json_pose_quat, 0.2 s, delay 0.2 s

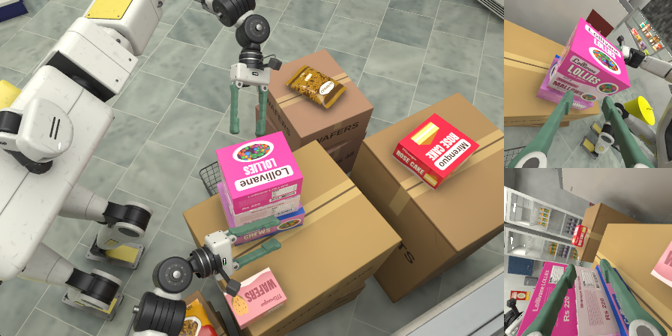R 670 85 707, 68 68 -26, 18 -50 -85, 50. L 538 328 754, 17 -82 -55, -74 -47 48, 60. Camera 747 -254 1582, -17 49 -86, 96 28 -3
{"right": {"position": [0.670, 0.085, 0.707], "rotation": [0.487, -0.786, 0.111, -0.364], "gripper": 0.050}, "left": {"position": [0.538, 0.328, 0.754], "rotation": [0.397, 0.817, -0.325, 0.264], "gripper": 0.060}}

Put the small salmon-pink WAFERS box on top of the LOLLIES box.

{"right": {"position": [0.678, 0.067, 0.689], "rotation": [0.416, -0.823, -0.013, -0.387], "gripper": 0.075}, "left": {"position": [0.535, 0.340, 0.754], "rotation": [0.406, 0.816, -0.325, 0.252]}}
